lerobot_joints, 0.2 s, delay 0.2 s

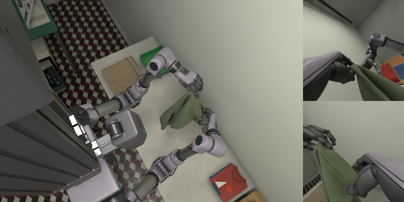R joints 47 -14 105 36 -106 34, 581 -8 537, -18 74 -64, 96 27 3, 36, tips 15 19 125, 22 69 125, 5 71 125, -13 72 122, -34 76 110. L joints 55 7 104 73 -94 -20, 585 83 621, 22 -61 -76, -26 72 -64, 0, tips 20 -63 115, 23 -80 129, 5 -49 126, -13 -69 121, -33 -70 110. Torso joints 598. Base. Camera 130 -190 1641, 23 30 -93, 87 -49 6
{"right_j1.pos": 47.2, "right_j2.pos": -14.3, "right_j3.pos": 104.8, "right_j4.pos": 36.4, "right_j5.pos": -105.9, "right_j6.pos": 34.1, "right_grip.pos": 38, "right_thumb_x.pos": 15.4, "right_thumb_y.pos": 18.5, "right_thumb_z.pos": 124.6, "right_index_x.pos": 22.4, "right_index_y.pos": 68.9, "right_index_z.pos": 125.4, "right_middle_x.pos": 5.0, "right_middle_y.pos": 71.2, "right_middle_z.pos": 125.3, "right_ring_x.pos": -13.0, "right_ring_y.pos": 71.6, "right_ring_z.pos": 121.8, "right_little_x.pos": -34.1, "right_little_y.pos": 76.0, "right_little_z.pos": 109.7, "left_j1.pos": 54.5, "left_j2.pos": 6.5, "left_j3.pos": 104.3, "left_j4.pos": 73.4, "left_j5.pos": -93.5, "left_j6.pos": -19.6, "left_grip.pos": 0, "left_thumb_x.pos": 20.3, "left_thumb_y.pos": -62.8, "left_thumb_z.pos": 115.2, "left_index_x.pos": 23.4, "left_index_y.pos": -80.1, "left_index_z.pos": 129.0, "left_middle_x.pos": 5.0, "left_middle_y.pos": -48.7, "left_middle_z.pos": 125.7, "left_ring_x.pos": -12.8, "left_ring_y.pos": -69.5, "left_ring_z.pos": 121.2, "left_little_x.pos": -32.8, "left_little_y.pos": -69.6, "left_little_z.pos": 109.8, "t1.pos": 597.8, "forward.pos": 0.0, "left.pos": 0.0, "turn_left.pos": 0.0}

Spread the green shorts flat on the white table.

{"right_j1.pos": 47.2, "right_j2.pos": -14.3, "right_j3.pos": 104.7, "right_j4.pos": 36.4, "right_j5.pos": -105.9, "right_j6.pos": 34.1, "right_grip.pos": 22, "right_thumb_x.pos": 15.4, "right_thumb_y.pos": 26.7, "right_thumb_z.pos": 124.7, "right_index_x.pos": 22.1, "right_index_y.pos": 60.7, "right_index_z.pos": 125.4, "right_middle_x.pos": 5.0, "right_middle_y.pos": 62.9, "right_middle_z.pos": 125.3, "right_ring_x.pos": -12.7, "right_ring_y.pos": 63.4, "right_ring_z.pos": 121.8, "right_little_x.pos": -32.7, "right_little_y.pos": 70.5, "right_little_z.pos": 109.7, "left_j1.pos": 54.6, "left_j2.pos": 6.6, "left_j3.pos": 104.2, "left_j4.pos": 73.5, "left_j5.pos": -93.6, "left_j6.pos": -19.5, "left_grip.pos": 0, "left_thumb_x.pos": 21.1, "left_thumb_y.pos": -81.5, "left_thumb_z.pos": 100.3, "left_index_x.pos": 23.2, "left_index_y.pos": -72.3, "left_index_z.pos": 128.5, "left_middle_x.pos": 5.0, "left_middle_y.pos": -32.8, "left_middle_z.pos": 116.5, "left_ring_x.pos": -12.7, "left_ring_y.pos": -69.9, "left_ring_z.pos": 121.9, "left_little_x.pos": -32.4, "left_little_y.pos": -69.7, "left_little_z.pos": 109.7, "t1.pos": 597.9, "forward.pos": 0.0, "left.pos": 0.0, "turn_left.pos": 0.0}
